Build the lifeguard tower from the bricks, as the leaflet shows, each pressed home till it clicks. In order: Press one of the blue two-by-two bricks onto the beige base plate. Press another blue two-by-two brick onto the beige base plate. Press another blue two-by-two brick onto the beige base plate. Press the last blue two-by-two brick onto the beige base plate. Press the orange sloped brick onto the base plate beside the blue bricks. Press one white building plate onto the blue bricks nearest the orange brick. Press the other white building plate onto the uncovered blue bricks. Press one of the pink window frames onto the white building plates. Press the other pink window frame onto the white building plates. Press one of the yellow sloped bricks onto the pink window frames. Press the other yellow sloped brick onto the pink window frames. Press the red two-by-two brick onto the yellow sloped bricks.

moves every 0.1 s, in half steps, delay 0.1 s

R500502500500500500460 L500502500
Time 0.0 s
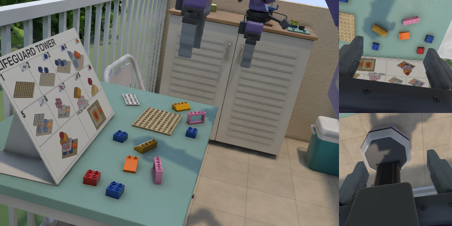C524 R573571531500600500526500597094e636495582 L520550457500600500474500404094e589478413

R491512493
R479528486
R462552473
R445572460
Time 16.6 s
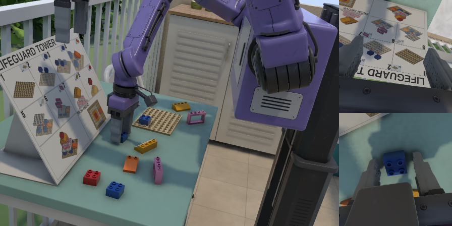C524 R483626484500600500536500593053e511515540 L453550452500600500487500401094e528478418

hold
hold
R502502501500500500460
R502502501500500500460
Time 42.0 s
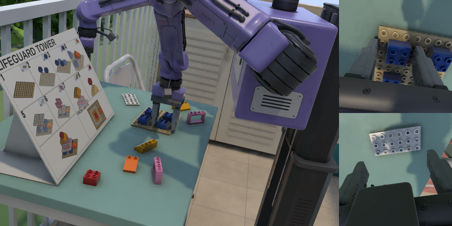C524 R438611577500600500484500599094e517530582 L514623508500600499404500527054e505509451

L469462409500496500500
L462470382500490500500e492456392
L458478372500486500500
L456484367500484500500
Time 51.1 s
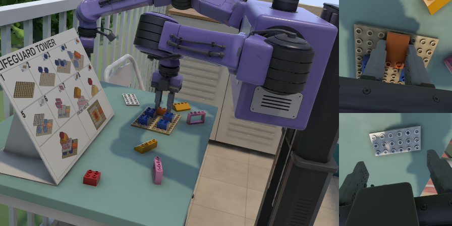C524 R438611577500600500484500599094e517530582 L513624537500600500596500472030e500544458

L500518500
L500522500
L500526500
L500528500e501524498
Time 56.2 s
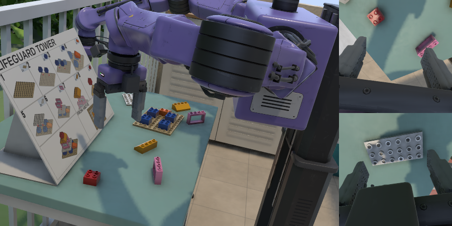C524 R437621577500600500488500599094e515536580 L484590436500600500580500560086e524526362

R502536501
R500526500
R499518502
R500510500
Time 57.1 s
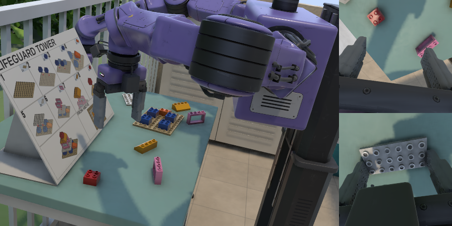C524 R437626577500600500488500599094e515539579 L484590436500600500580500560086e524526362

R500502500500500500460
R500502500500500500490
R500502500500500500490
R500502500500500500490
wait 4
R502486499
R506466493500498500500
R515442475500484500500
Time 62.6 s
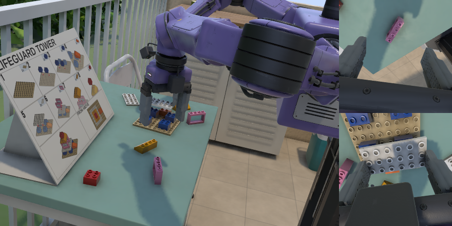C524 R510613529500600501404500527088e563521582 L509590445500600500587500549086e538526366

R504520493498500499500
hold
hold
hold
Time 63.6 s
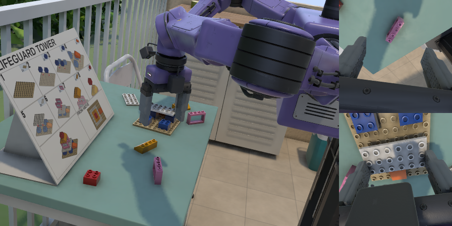C524 R512617527500600500405500530088e562521581 L509590445500600500587500549086e538526366

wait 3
R501504498
R501506498
R501510498
R500512500
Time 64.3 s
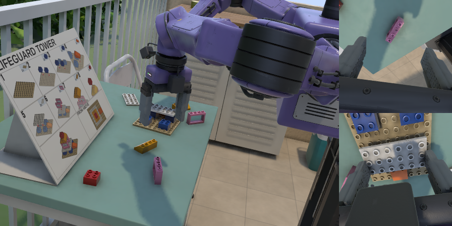C524 R513618527500600500405500531088e562522581 L509590445500600500587500549086e538526366

R500514500
R500514500
R500514500
R502518501
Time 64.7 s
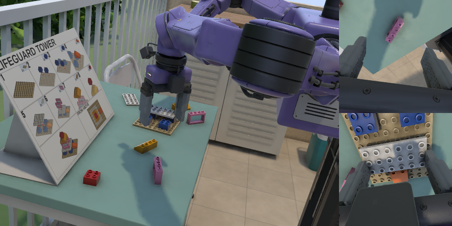C524 R512619527500600500405500530088e562522581 L509590445500600500587500549086e538526366

R502522501500502500500
R502526501e496516501
R502530501
R502532501
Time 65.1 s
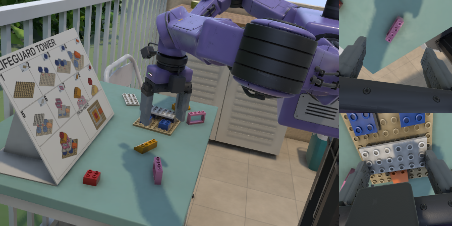C524 R512619527499600500405499531088e561523581 L510590445500600500587500549086e538526367

R502534501
R502536501
R502540501
R498504501
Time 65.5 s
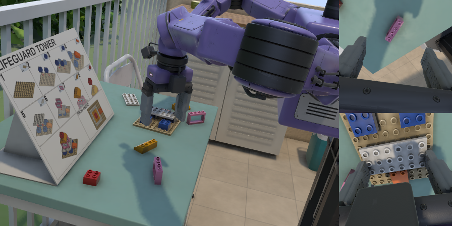C524 R512620527500600500405500531089e561524581 L510590445500600500587500549086e538526367

hold
hold
R500504500
hold
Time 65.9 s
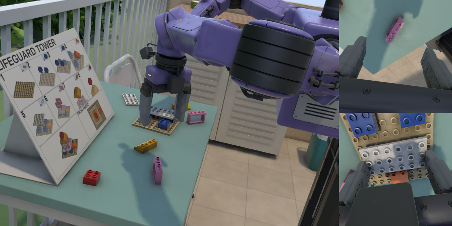C524 R512620527500600500405500531089e561523581 L509591445501600500587499549086e538527366

hold
R502504501500500500510
R502504501
hold
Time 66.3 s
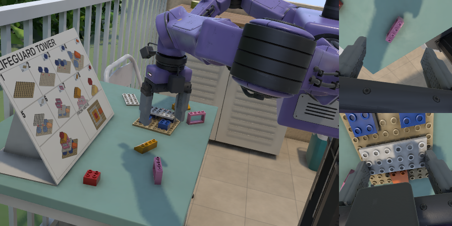C524 R512620527500600500405500531092e561523581 L509590445500600500587500549086e538526366

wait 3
R496490505
R488476515500502500500
R468466535500514500500
R448470552500530500500e508494508
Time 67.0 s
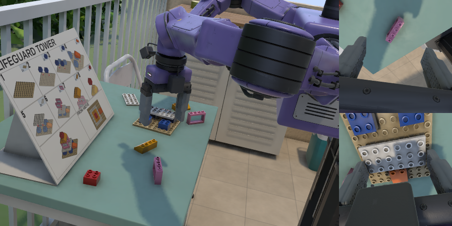C524 R512619528500600500405500531094e562522581 L509590445500600500587500549086e538526366

R437480564500548500500e503500505
R434490567500562500500e498504499
R436496567500570500500e493504494
R436498567502572501500e491504489
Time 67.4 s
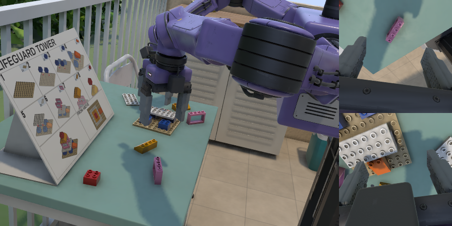C524 R501614539500600500417500556094e562522582 L509590445500600500587500549086e538526366

R436498565502572501500e487508486
R436500567502572501500
R433504569500568500500
R434508567499558502500
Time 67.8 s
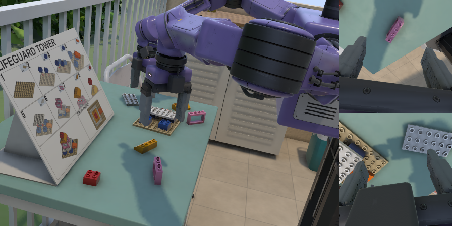C524 R491614550501600500447500585094e560524579 L509590445500600500587500549086e538526366

R445520557499538502500
R460530541
R477528523
hold
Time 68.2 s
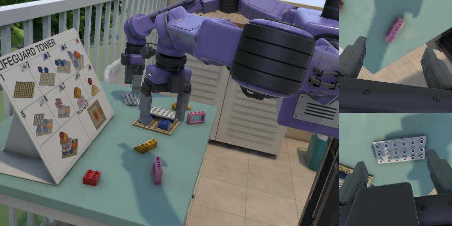C524 R483616558500600500467500594094e557528577 L509590445500600500587500549086e538526366

hold
hold
hold
R502516501500506500500
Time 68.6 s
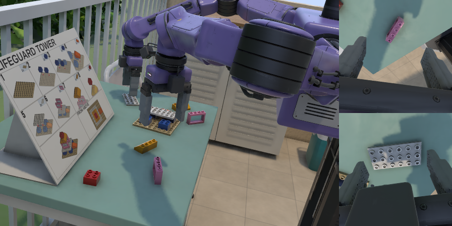C524 R481618559500600500467500594094e556529576 L509590445500600500587500549086e538526366

R502532499500510500500
R502542499500510500500
R501540498500506500500
R500534500
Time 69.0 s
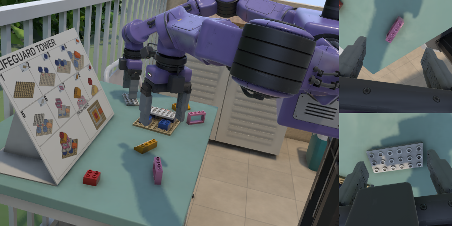C524 R481621559500600500471500596094e556531576 L509590445500600500587500549086e538526366

R500526500
R500516500
hold
hold
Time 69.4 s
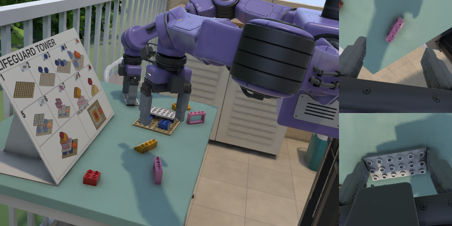C524 R481626559500600500472500596094e555533575 L509590445500600500587500549086e538526366

hold
R500502500500500500460
R500502500500502500460
R500502500500502500460
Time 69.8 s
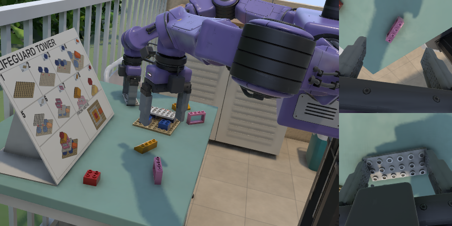C524 R481626559500600500472500596089e555534575 L509590445500600500587500549086e538526366

R500502500500500500490
R500502500500500500490
R500502500500500500490
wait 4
R502482499e508492510
R505462491500498500500
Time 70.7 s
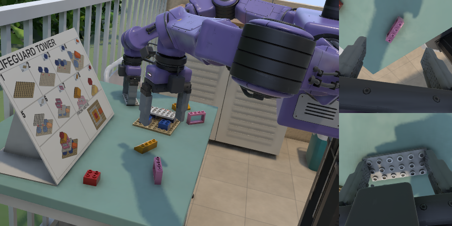C524 R481626559500600500472500596089e555533574 L509590445500600500587500549086e538526366

R517444467500486500500
R533440441500472500500
R546450417500454500500
R550466408501438498500
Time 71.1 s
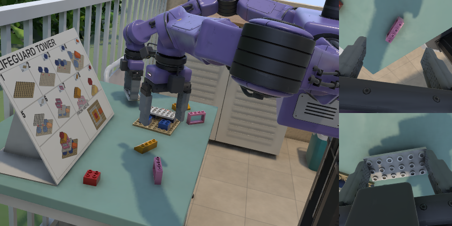C524 R484619555500600500466500594089e557528576 L509590445500600500587500549086e538526367

R554482403501428498500e505476497
R554492403501422498500e501488496
R554494403500422500500
R554494401498424499500
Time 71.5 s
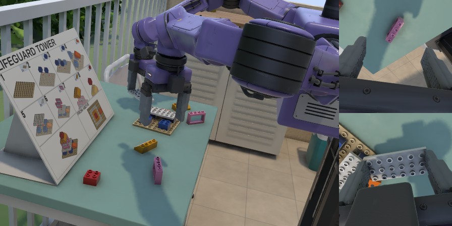C524 R492614539500600501434499575089e558523576 L509590445500600500587500549086e538526366

R555496399498426499500
R555498397500434500500e488496476
R553506405500454500500
R546514417500476500500
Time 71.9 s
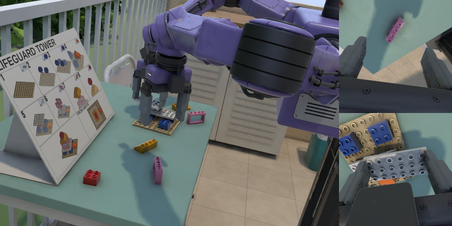C524 R501613523500600500409500541089e557521573 L509590445500600500587500549086e538526367

R532522444 L500502500
R517524469
R505520489
hold
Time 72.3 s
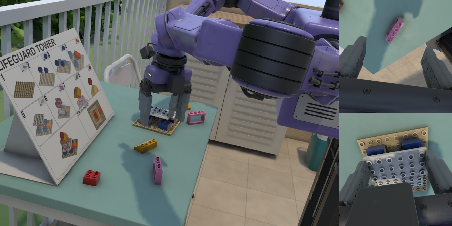C524 R507616511500600500405499531089e554522569 L509590445500600500587500549086e538526366

hold
hold
hold
R501504502
R501506504
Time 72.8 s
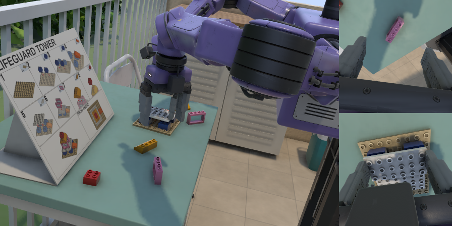C524 R507616511500600500405500531089e554522568 L509590445500600500587500549086e538526366

R501510504
R501512504
R501512502
R500514500
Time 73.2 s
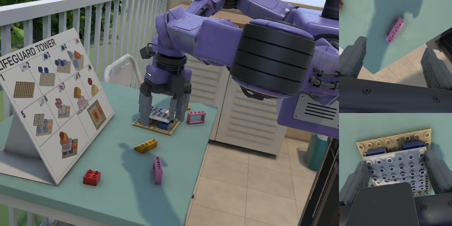C524 R507618512500600500405500531089e554522569 L509590445500600500587500549086e538526366

R500514500
R500516500
R500516500
R500520500
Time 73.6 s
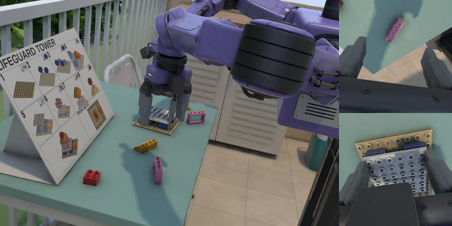C524 R507619512500600500405500531089e554523568 L510590445500600500587500549086e538526366

R500524500
R500530500
R500532500e495522503
R500532500e495522503
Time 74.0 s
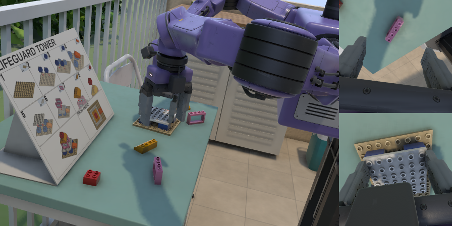C524 R507620512499600500405499531089e554523568 L510590445500600500587500549086e538526366

R502536501e494524500
R502540501e495516496
R502544501e493518494
R496506501e500498500
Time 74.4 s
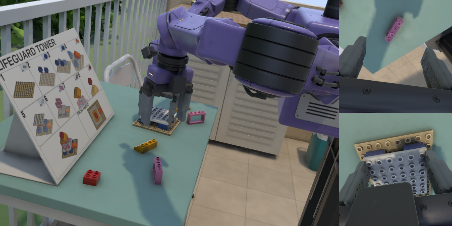C524 R507620512500600500405500531089e553525569 L510590445500600500587500549086e538526367

R498504501
hold
hold
hold
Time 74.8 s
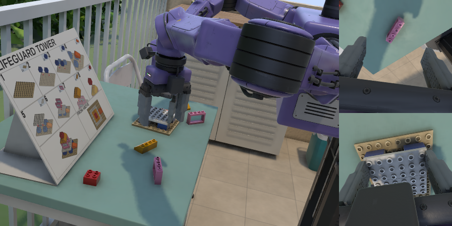C524 R507620512500600500405500531089e553524569 L509591445500600500587499549086e538526366

hold
R502504501500500500510
hold
R504506499 L500504500
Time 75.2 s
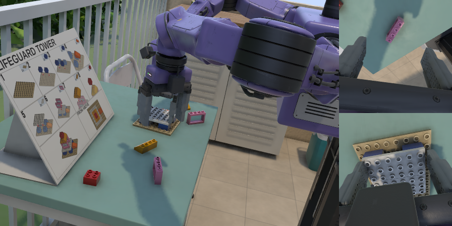C524 R507620512500600500405500531094e553525569 L509590445500600500587500549086e538526366

hold
hold
hold
R509488505
R520470510500496500500
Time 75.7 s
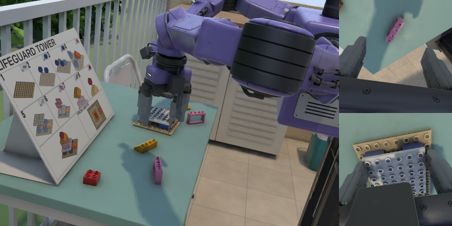C524 R507620512500600500405500531094e554524569 L509590445500600500587500549086e538526366

R542458522500480500500
R563458534500460500500
R580468541500440500500e551480570
R585476544500430500500e558488576
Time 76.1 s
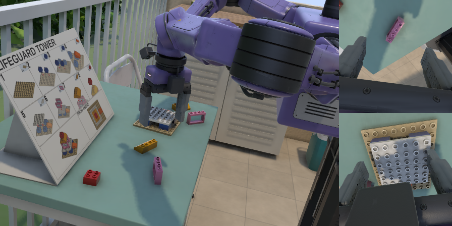C524 R513614515500600500403500522094e557520574 L509591445500600500587499549086e538526366

R587482545501424498500e558500574
R587484545501422498500e561502571
R589486545501424498500e566506568
R589492545500430500500e569508565
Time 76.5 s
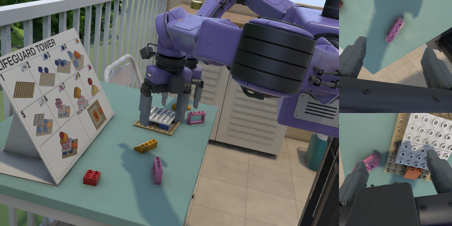C524 R529610523500600500403500476094e570519589 L509590445500600500587499549086e538526366

R576508540502452501500e558512553
R559522529500474500500
R533524515501490498500
R515516506
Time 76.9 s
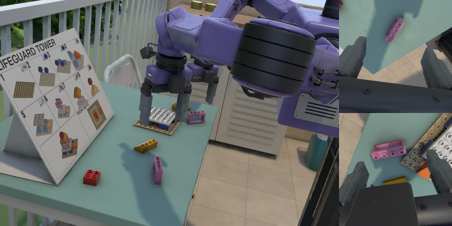C524 R540610529499600500412499452094e577521596 L509590445500600500587500549086e538526366

hold
hold
hold
R500520500500500500492
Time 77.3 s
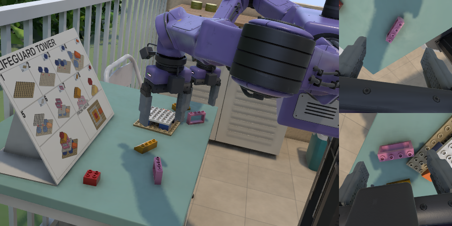C524 R542612529500600500413500450094e578522596 L509591445500600500587500549086e538526366

R498538499
R498554499
R500556500
R500546500e487526496
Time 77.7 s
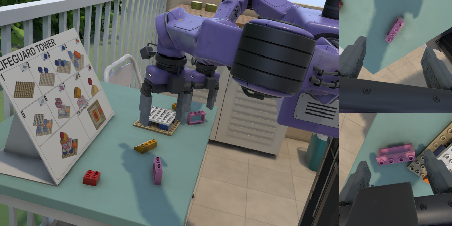C524 R542618529500600500413500450086e575525595 L509591445500600500587500549086e538526366

R502536501e492522500
hold
hold
R500504500
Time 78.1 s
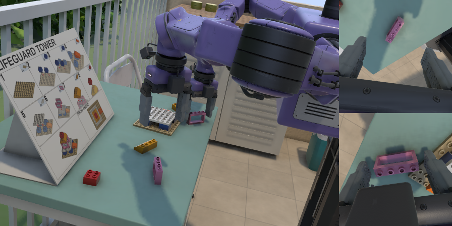C524 R542623529500600500413500450086e574527595 L509590445500600500587500549086e538526366

hold
hold
R500502500500500500460
R500502500500500500460
R500502500502500501460
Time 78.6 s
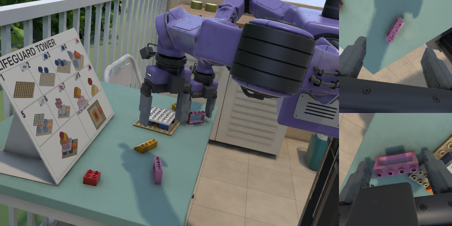C524 R542623529500600500413500450072e574528595 L509591445500600500587500549086e538526366

R500502500502500501490
R500502500500500500490
R500502500500500500490
hold
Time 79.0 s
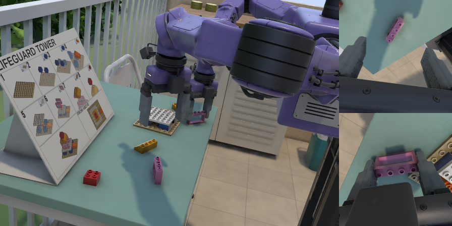C524 R542623529500600500413500450063e574527595 L509591445500600500587500549086e538526366

hold
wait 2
R500484500
R494464498500498500500
R472442495500486500500
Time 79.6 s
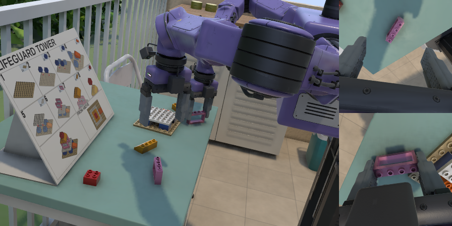C524 R542622529500600500413500450063e574527595 L509591445500600500587500549086e538526366

R449432488500472500500
R424436483500452500500e479484478
R408448479500440500500e468498473
R399462476500430500500e458510466
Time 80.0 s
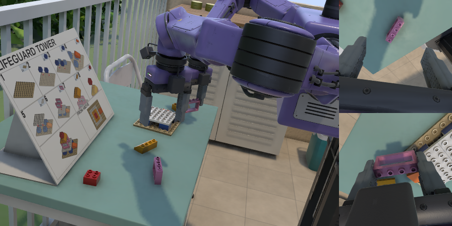C524 R533611528500600501423500436063e574522593 L509590445500600500587500549086e538526366

R394472477500428500500e453516460
R390478476500430500500e448524455
R393486475498436499500
R408508479498454501500
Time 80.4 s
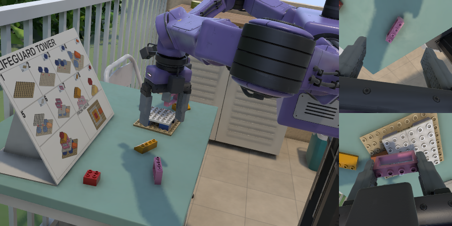C524 R516606524501600501455501411063e566524587 L509590445500600500587500549086e538526366

R431532485499474502500
R461542491
R482538497
R496524499
